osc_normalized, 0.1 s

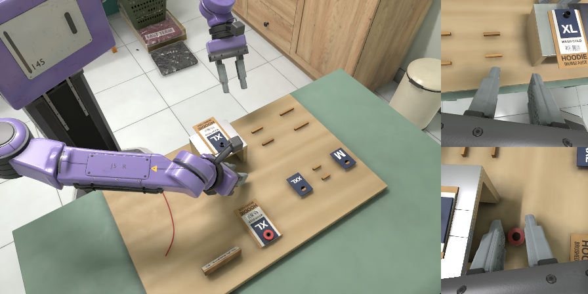R 645 67 883, 5 64 -77, 100 -8 0, 28. L 515 234 974, 53 -37 -77, -57 -82 0, 37. Camera 906 -266 1568, -40 44 -80, 78 63 -5

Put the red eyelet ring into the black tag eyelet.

[0.001, 0.002, -0.007, 0.000, 0.000, 0.000, 0.40, 0.000, 0.000, 0.000, 0.000, 0.000, 0.000, 0.21]
